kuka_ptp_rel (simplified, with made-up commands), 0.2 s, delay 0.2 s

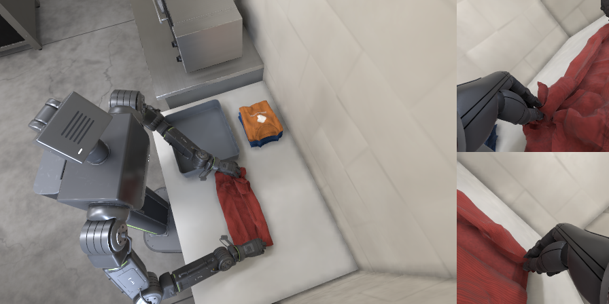R joints 4 34 -32 87 -5 -10 39, 524 -206 32, 46 15 -88, 83 27 48, 0, tips 12 33 106, 18 44 106, 2 43 106, -11 38 102, -23 40 92. L joints -10 26 -38 107 -41 -33 63, 429 97 49, 46 -10 -88, -86 18 -47, 0, tips 12 -31 106, 18 -43 106, 4 -41 106, -11 -38 103, -23 -39 92. Torso joints 847. Base. Camera 443 -279 1208, -4 40 -92, 100 -1 -5

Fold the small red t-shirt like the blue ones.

R: PTP_REL {A1 -1.54, A2 -0.03, A3 1.33, A4 0.73, A5 -0.59, A6 0.84, A7 -0.17}
R: GRIP(0.4)
L: PTP_REL {A1 -1.74, A2 -0.88, A3 0.52, A4 0.39, A5 -2.90, A6 0.74, A7 0.97}
L: GRIP(0.4)
